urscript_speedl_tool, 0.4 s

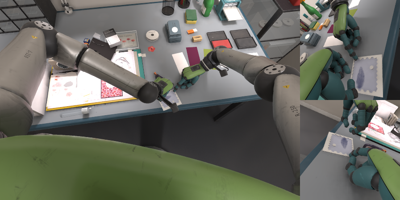R 184 694 369, -14 94 -32, -98 -17 -9, 0, tips 32 78 94, 29 110 121, 6 40 64, -10 38 59, -22 37 55. L 69 646 306, 1 100 3, -60 3 -80, 5, tips 17 -32 106, 18 -61 108, 6 -44 74, -10 -40 66, -22 -39 59. Camera 681, 0 92 40, 100 0 0

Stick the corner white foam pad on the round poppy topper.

speedl(in_tool([0.000, 0.000, 0.000, 0.00, 0.00, 0.00]), a=5) # right
rq_move(255) # right
set_thumb([0.000, 0.000, 0.000]) # right
set_index([0.000, 0.000, 0.000]) # right
set_middle([0.000, 0.000, 0.000]) # right
set_ring([0.000, 0.000, 0.000]) # right
set_little([0.000, 0.000, 0.000]) # right
speedl(in_tool([0.095, -0.037, 0.033, 0.00, 0.00, 0.07]), a=5) # left
rq_move(242) # left
set_thumb([0.000, 0.000, 0.000]) # left
set_index([0.000, 0.000, 0.000]) # left
set_middle([0.000, 0.000, 0.000]) # left
set_ring([0.000, 0.000, 0.000]) # left
set_little([0.000, 0.000, 0.000]) # left
